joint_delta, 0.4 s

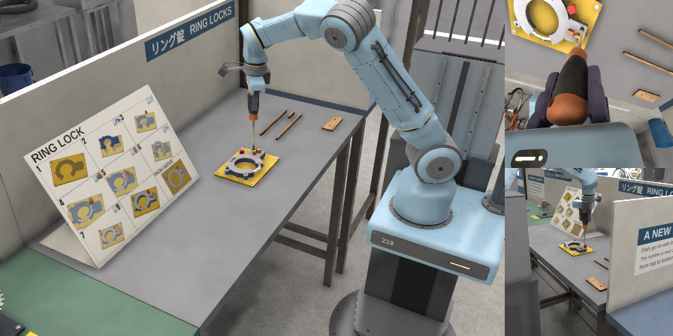R joints 62 33 -46 93 8 75 98, 48 -524 1032, 4 -4 -100, -82 -57 -1, 33. Torso joints 497. Camera 1214 113 1679, -73 -40 -55, -48 88 0

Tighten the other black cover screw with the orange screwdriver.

R478509466509521497588491
